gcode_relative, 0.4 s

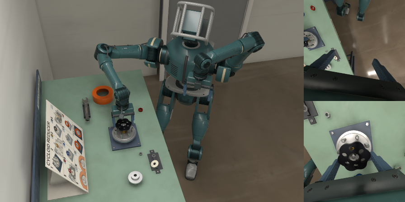R 483 -249 110, 1 0 -100, 50 -86 0, 89. L 401 113 346, 0 0 -100, 0 100 0, 110. Base. Camera 1600 222 1408, -70 -20 -68, -29 96 3

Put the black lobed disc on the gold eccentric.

T1 G91 G1 X-0.2 Y-0.4 Z-10.3 A0.0 B0.0 C0.0 S79.1
